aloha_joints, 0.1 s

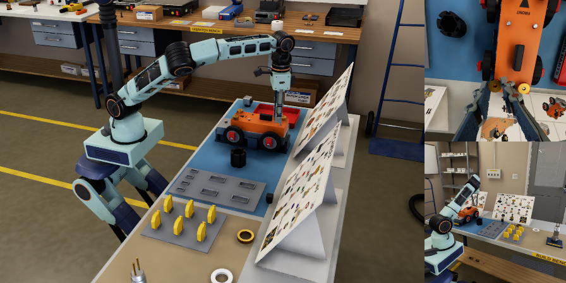R joints 15 50 64 63 -44 90 -163, 603 156 164, 0 0 -100, -36 93 0, 23. Torso joints 245. Base. Camera 883 -1155 848, -33 79 -51, 93 37 -3
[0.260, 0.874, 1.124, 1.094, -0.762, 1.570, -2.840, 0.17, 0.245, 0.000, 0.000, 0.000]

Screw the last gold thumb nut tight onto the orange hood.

[0.264, 0.882, 1.141, 1.117, -0.770, 1.555, -2.922, 0.00, 0.245, 0.000, 0.000, 0.000]
